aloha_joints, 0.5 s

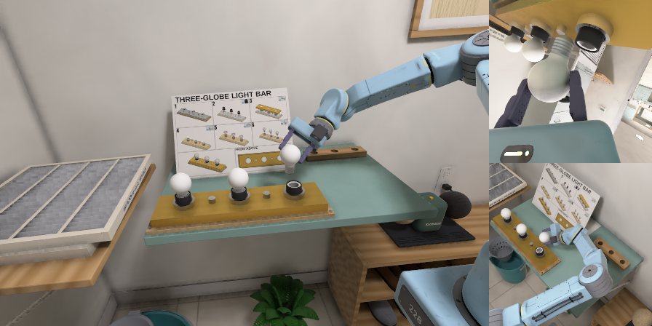R joints 120 64 70 106 -22 59 -150, 296 -407 131, 67 44 -60, -74 40 -53, 53. Torso joints 535. Camera 477 218 432, -4 -90 -43, -100 7 -6
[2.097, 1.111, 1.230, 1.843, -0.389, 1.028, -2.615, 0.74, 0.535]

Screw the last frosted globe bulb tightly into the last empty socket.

[2.115, 1.036, 1.223, 1.994, -0.371, 0.900, -2.530, 0.60, 0.535]
